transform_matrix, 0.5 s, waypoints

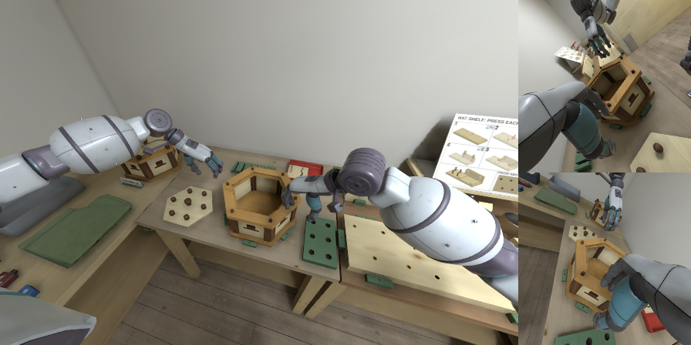R 511 -43 207, -1 -2 -100, 56 83 -3, 59, tips 22 18 153, 34 97 155, 9 98 155. L 631 345 202, 16 -5 -99, -5 100 -6, 58, tips 22 -19 153, 34 -98 155, 9 -98 155. Base. Head 12 41. Camera 140 17 682, 73 15 -66, 21 -98 0
right matrix: -0.828 0.560 -0.014 0.511 0.560 0.828 -0.024 -0.043 -0.002 -0.028 -1.000 0.207; gripper: 0.059; thumb: 0.022 0.018 0.153; index: 0.034 0.097 0.155; middle: 0.009 0.098 0.155
left matrix: -0.986 -0.054 0.159 0.631 -0.063 0.997 -0.051 0.345 -0.156 -0.060 -0.986 0.202; gripper: 0.058; thumb: 0.022 -0.019 0.153; index: 0.034 -0.098 0.155; middle: 0.009 -0.098 0.155
base: 0.000 0.000 0.000
head: 0.207 0.723

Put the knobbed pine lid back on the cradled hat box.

right matrix: -0.830 0.558 -0.018 0.512 0.558 0.829 -0.028 -0.043 0.000 -0.033 -0.999 0.206; gripper: 0.058; middle: 0.009 0.098 0.154
left matrix: -0.791 -0.611 0.047 0.590 -0.612 0.790 -0.036 0.449 -0.015 -0.057 -0.998 0.153; gripper: 0.059; thumb: 0.022 -0.018 0.154
